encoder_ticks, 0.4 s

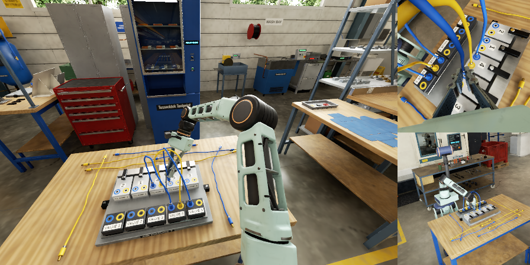R joints 21 53 42 77 -1 79 -121, 507 151 129, -41 43 -80, 72 69 0, 9. Torso joints 364. Base. Head -12 33. Camera 7 117 670, 82 -17 -55, -20 -98 0
2291,2647,2520,2929,2036,2949,676,9,364,0,0,2048,1916,2429

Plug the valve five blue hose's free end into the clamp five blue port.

2291,2659,2516,2931,2030,2938,670,0,364,0,0,2048,1916,2429
